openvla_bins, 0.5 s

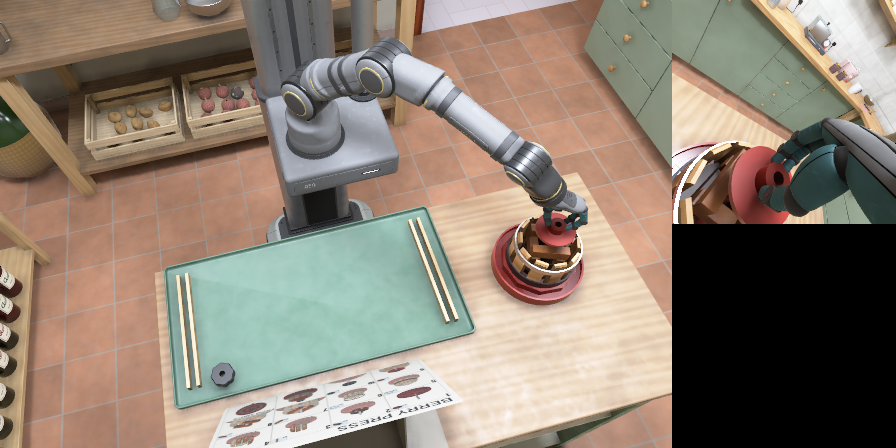R 453 -3 1072, 6 54 84, 99 9 -14, 23, tips 13 20 104, 20 55 105, 5 57 105. Base. Camera 1128, -5 -52 -85

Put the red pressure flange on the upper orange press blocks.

129 138 145 128 128 128 26 128 128 128 128 128 128 128 128 128 128 128 128
